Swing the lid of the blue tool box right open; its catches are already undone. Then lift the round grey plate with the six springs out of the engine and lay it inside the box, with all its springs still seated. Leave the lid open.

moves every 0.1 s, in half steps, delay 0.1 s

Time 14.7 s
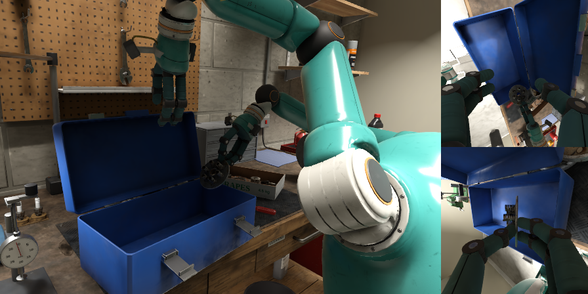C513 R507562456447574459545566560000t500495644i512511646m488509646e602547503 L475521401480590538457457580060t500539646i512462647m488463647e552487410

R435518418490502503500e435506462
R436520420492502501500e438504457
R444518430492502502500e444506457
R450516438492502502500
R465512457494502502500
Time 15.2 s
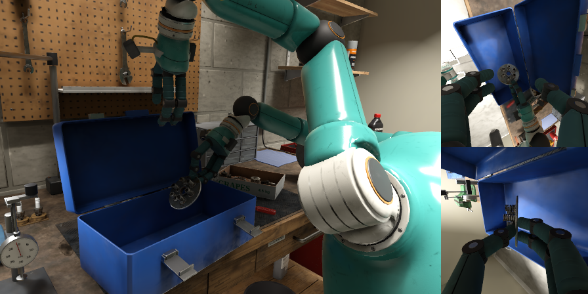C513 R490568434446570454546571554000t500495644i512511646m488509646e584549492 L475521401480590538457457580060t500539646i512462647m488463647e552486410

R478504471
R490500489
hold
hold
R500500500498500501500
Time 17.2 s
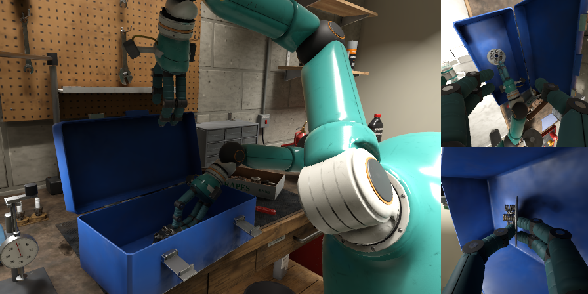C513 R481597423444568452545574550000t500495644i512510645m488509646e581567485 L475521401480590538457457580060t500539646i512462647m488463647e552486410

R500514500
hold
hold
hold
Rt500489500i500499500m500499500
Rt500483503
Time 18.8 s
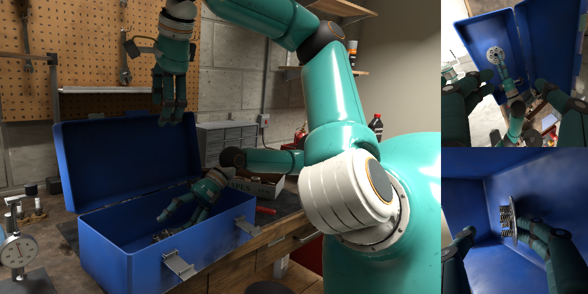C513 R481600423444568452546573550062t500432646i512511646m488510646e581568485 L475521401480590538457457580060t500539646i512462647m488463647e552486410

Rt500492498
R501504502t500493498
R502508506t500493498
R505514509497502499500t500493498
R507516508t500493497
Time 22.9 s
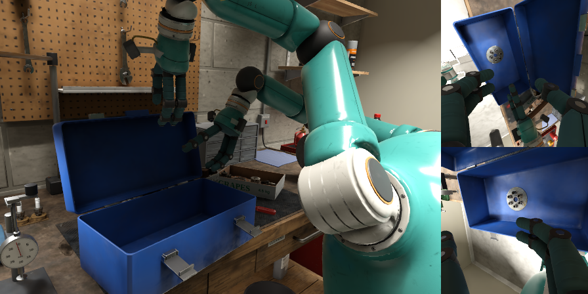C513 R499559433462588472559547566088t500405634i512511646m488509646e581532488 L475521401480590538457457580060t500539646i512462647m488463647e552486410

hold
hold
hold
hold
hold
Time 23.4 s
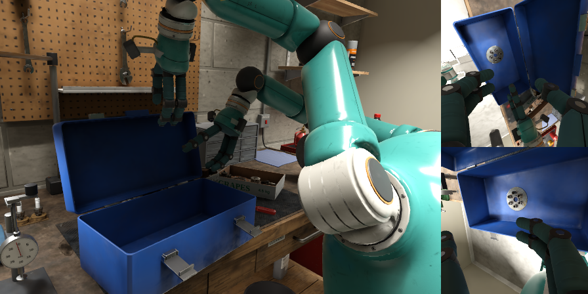C513 R499559433462588472559547566088t500405634i512511646m488509646e581532488 L475521401480590538457457580060t500539646i512462647m488463647e552486410

hold
hold
hold
hold
hold
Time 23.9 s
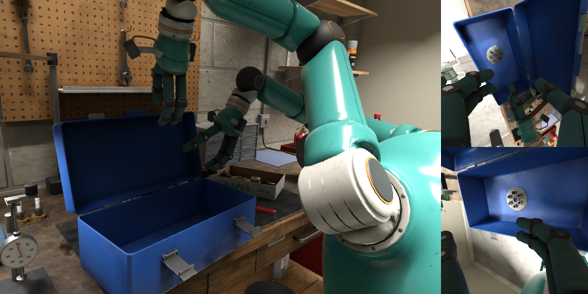C513 R499559433462588472559547566088t500405634i512511646m488509646e581532488 L475521401480590538457457580060t500539646i512462647m488463647e552486410

done
